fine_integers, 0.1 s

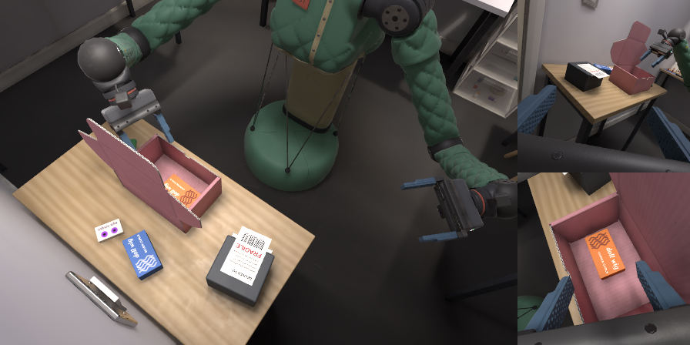R 813 -43 154, 14 59 -79, 97 -24 0, 76. L 596 533 167, 69 -72 -7, -72 -69 11, 110. Base. Camera 1054 368 788, -45 -23 -86, -57 82 8
81258,-4314,15351,-20824,-16332,-7035,7562,59595,53285,16712,18198,-6676,16205,11000,0,0,0

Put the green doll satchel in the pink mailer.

79580,-10472,15273,-22608,-14545,-7543,7562,59602,53240,16726,18203,-6686,16212,11000,3,5,1
